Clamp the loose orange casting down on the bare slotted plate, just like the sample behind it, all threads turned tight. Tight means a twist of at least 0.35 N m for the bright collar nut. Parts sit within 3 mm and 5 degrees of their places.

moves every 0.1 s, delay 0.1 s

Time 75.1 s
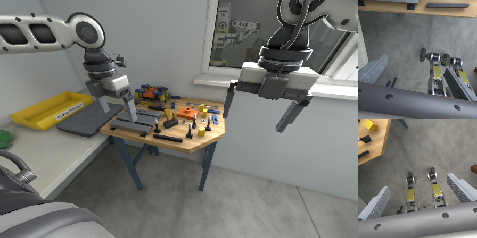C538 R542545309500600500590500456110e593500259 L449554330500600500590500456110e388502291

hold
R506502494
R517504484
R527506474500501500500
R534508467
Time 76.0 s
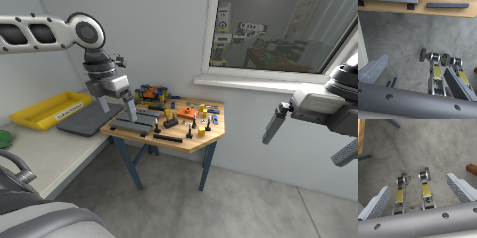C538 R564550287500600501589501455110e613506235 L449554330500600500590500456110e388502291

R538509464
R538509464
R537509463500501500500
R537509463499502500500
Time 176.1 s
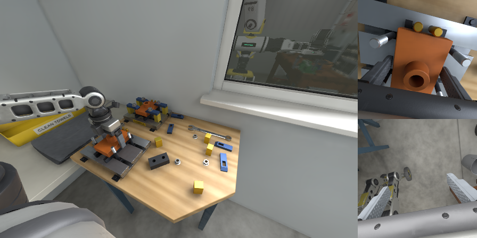C538 R616563236500600500587500450110e611534169 L427597339500600500590500457092e380528286

hold
hold
L500500500
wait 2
L499500501
hold
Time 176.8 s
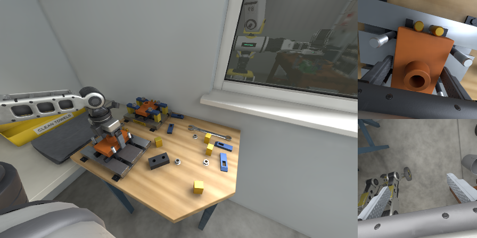C538 R616563236500600500586500450110e611534169 L427598339500600500590500457092e380528286

hold
hold
L502485500500499500500
L506469501500497500500
L515461502500491500500
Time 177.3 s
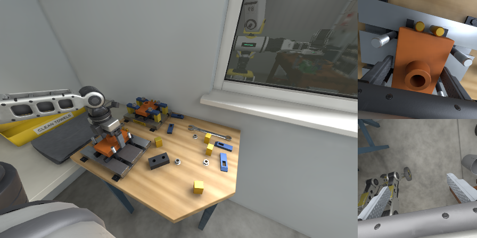C538 R616563236500600500587500450110e612534169 L428593339500600500591500458092e380528286

L525462504500486500460
L532472506500483500460
L534483506500482500472
L534493505500481500500
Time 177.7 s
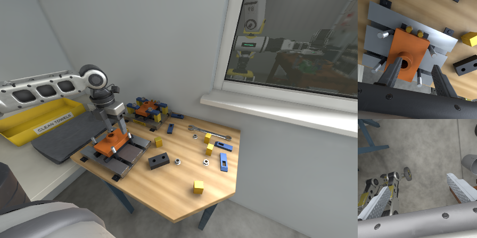C538 R616563236500600500587500450110e611534169 L439579341500600500598500478052e385530296

Re501500500 L534499506500481500500e519502527
L535504506500481500500
L535506506500481500500
L534510505500481500500
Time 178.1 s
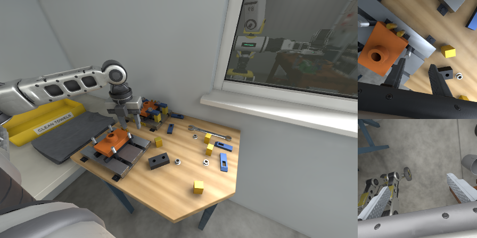C538 R616563236500600500587500450110e611534169 L454579343500600500600500506046e394532307

L534513506500480500500
L534520506500481499500
L532526505500482499500
L523528504500487500500
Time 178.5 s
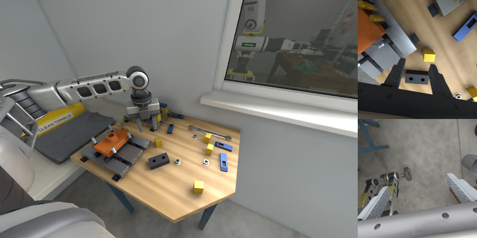C538 R616563236500600500587500450110e611534169 L468587346500600500594500534046e404536316

L513527502500493500500
L505518500500497499500
L501506500
hold
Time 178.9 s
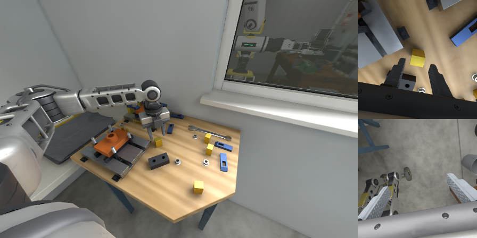C538 R616563236500600500587500450110e611534169 L474596346500600499590500544046e407539318

hold
L500510500
L500520500e502502501
L500519500e502502501
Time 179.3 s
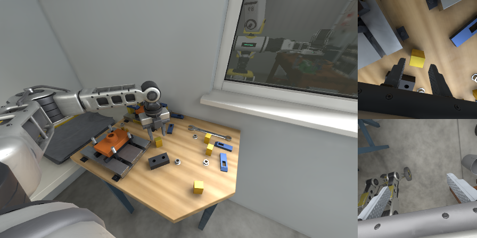C538 R616563236500600500586500450110e612534169 L474599346500600499590500544046e407540318

L500512501
L500510500
L500510500
hold
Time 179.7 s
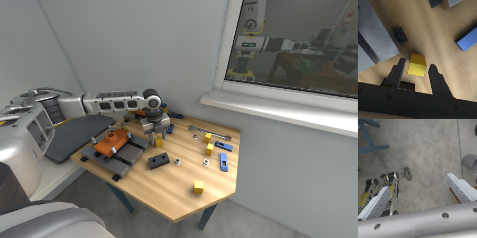C538 R616563236500600500586500450110e612534169 L474604346500600500590500544046e408541318

L500502500
hold
L500500500500500501460
L500500500500500501460
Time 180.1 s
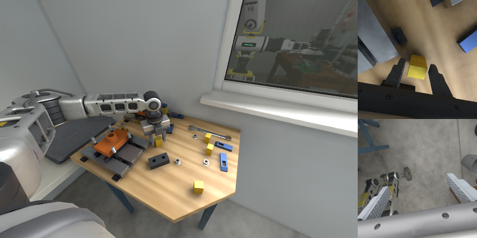C538 R616563236500600500587500450110e612534169 L473605346500600500590500544043e408541318

L500500500501500500471
hold
L500500500500500500500
hold
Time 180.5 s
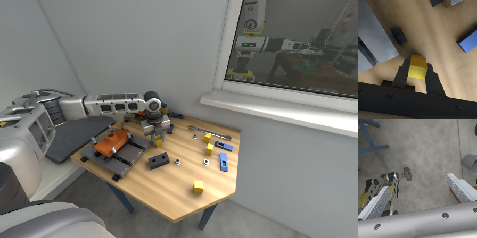C538 R616563236500600500587500450110e612534169 L473605346500600500590500543029e408541318

hold
L497485500
L493469501500498500500
L484459504500495500500
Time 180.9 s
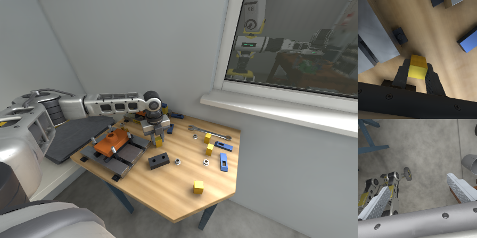C538 R616563236500600500587500450110e612534169 L473601346500600500590500544029e406539317

L474457505500492500500
L465460507500489500500
L460465508500487500500
L455471509500486500500
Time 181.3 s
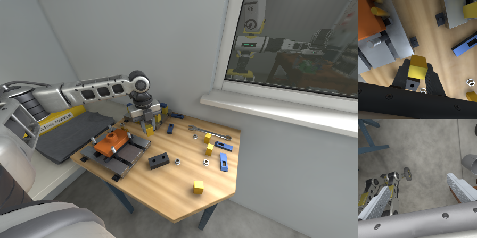C538 R616563236500600500587500450110e612534169 L460584349500600500583500555029e397533311

L453476509500486500500
L451480509500485500500
L450483509500485500500
L449488510500485501500
